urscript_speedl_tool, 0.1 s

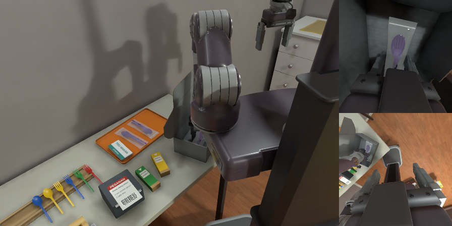R 358 370 865, 0 100 0, 98 0 21, 94. L 101 773 807, 0 100 -1, 88 0 -47, 53. Base. Camera 796, -3 61 79, 100 5 0

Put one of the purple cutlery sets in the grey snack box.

speedl(in_tool([0.004, 0.000, 0.001, 0.00, 0.00, 0.00]), a=5) # right
rq_move(0) # right
speedl(in_tool([0.001, 0.000, 0.011, 0.00, 0.00, 0.00]), a=5) # left
rq_move(78) # left
set_base([0.000, 0.000, 0.00])
